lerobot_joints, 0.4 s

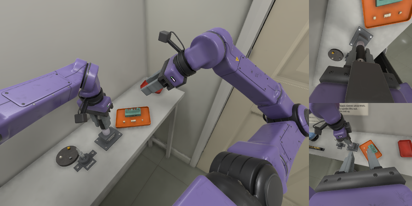R joints -41 76 -100 136 81 90 -20, 402 -291 248, 62 42 -67, 55 -83 0, 41. L joints 124 -17 56 58 115 92 156, 490 -136 103, 0 0 -100, -82 -57 0, 27. Torso joints 613. Base. Camera 111 -55 533, 54 -48 -69, -67 -75 0
{"right_j1.pos": -41.3, "right_j2.pos": 76.4, "right_j3.pos": -99.8, "right_j4.pos": 136.4, "right_j5.pos": 80.7, "right_j6.pos": 89.6, "right_j7.pos": -20.4, "right_grip.pos": 43, "left_j1.pos": 124.0, "left_j2.pos": -17.1, "left_j3.pos": 56.4, "left_j4.pos": 58.4, "left_j5.pos": 114.7, "left_j6.pos": 91.5, "left_j7.pos": 156.3, "left_grip.pos": 29, "t1.pos": 613.1, "forward.pos": 0.0, "left.pos": 0.0, "turn_left.pos": 0.0}

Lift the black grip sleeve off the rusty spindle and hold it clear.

{"right_j1.pos": -41.3, "right_j2.pos": 76.3, "right_j3.pos": -99.8, "right_j4.pos": 136.5, "right_j5.pos": 80.7, "right_j6.pos": 89.6, "right_j7.pos": -20.4, "right_grip.pos": 43, "left_j1.pos": 125.2, "left_j2.pos": -17.2, "left_j3.pos": 56.8, "left_j4.pos": 57.4, "left_j5.pos": 114.8, "left_j6.pos": 93.6, "left_j7.pos": 155.1, "left_grip.pos": 0, "t1.pos": 613.1, "forward.pos": -0.1, "left.pos": 0.0, "turn_left.pos": 0.0}
